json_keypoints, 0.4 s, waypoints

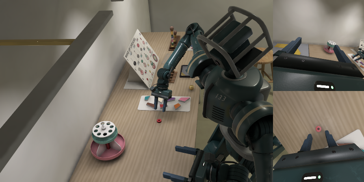R 251 -375 84, 28 25 -93, 67 -74 0, 44. L 410 262 394, 75 -66 -7, -66 -75 0, 110. Base. Camera 619 872 1171, -16 -79 -59, -95 28 -12
{"right": {"points": [218.0, -404.1, 195.6, 229.8, -350.6, 84.1, 272.8, -398.5, 84.3]}, "left": {"points": [320.9, 341.7, 402.0, 367.1, 213.6, 393.5, 453.6, 310.7, 393.8]}, "base": [0.0, 0.0, 0.000]}

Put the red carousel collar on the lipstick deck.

{"right": {"points": [237.2, -386.0, 128.0, 247.8, -332.2, 16.5, 290.7, -380.3, 16.0]}, "left": {"points": [320.8, 341.7, 402.0, 367.0, 213.6, 393.5, 453.5, 310.7, 393.7]}}
